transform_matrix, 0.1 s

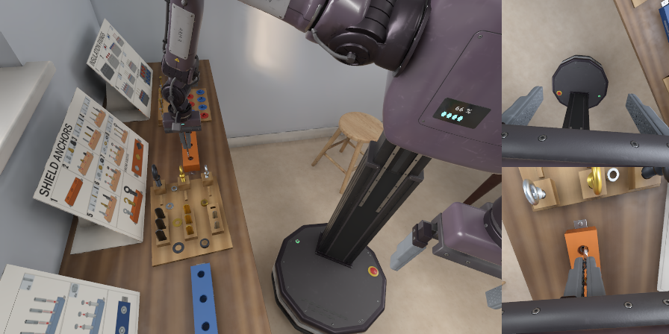R 68 -650 108, 0 0 -100, 53 -85 0, 3. L 375 -20 385, 0 0 -100, 0 -100 0, 110. Base. Camera 593 -226 730, -63 -22 -75, -39 92 5
right matrix: 0.845 0.535 0.002 0.068 0.535 -0.845 0.003 -0.650 0.003 -0.002 -1.000 0.108; gripper: 0.003
left matrix: 1.000 0.000 -0.002 0.375 0.000 -1.000 0.002 -0.020 -0.002 -0.002 -1.000 0.385; gripper: 0.110
base: 0.000 0.000 0.000

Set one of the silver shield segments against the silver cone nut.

right matrix: 0.822 0.569 0.001 0.065 0.569 -0.822 0.004 -0.656 0.003 -0.002 -1.000 0.099; gripper: 0.000
left matrix: 1.000 0.000 -0.001 0.375 0.000 -1.000 0.001 -0.019 -0.001 -0.001 -1.000 0.385
